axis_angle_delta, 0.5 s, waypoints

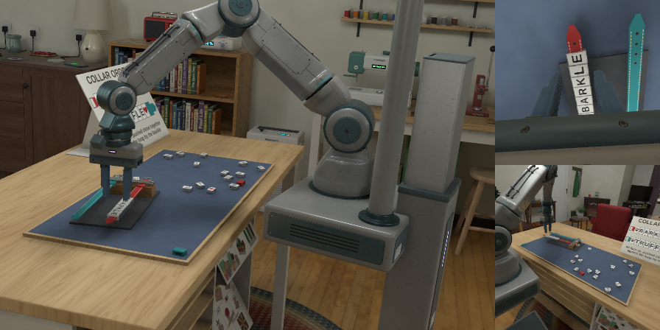R 474 338 101, 0 -1 -100, 96 28 0, 38. Camera -403 1466 601, 42 -86 -28, -89 -45 6

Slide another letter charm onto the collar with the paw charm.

position: 2.6 -11.9 0.7; rotation: 0.00 0.00 -1.00 52.8; gripper: 4.2
